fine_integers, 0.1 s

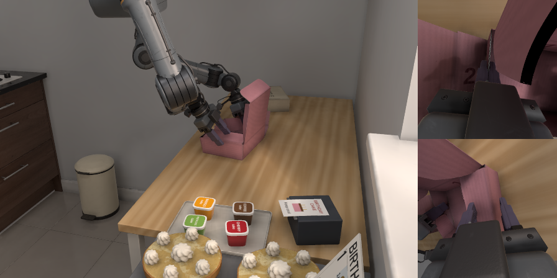R 275 51 78, 56 14 -82, -38 -83 -41, 50. L 381 243 34, 38 -18 -91, -42 -91 0, 5. Base. Camera 323 -1294 648, -7 92 -39, 100 6 -2
27542,5052,7811,-26430,7232,-7566,4961,38132,24265,3416,29098,-6445,6407,501,0,0,0

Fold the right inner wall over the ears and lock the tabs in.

27460,5041,7160,-26869,7247,-7970,4254,38060,24189,3377,29060,-6483,6442,2,-9,-19,-4
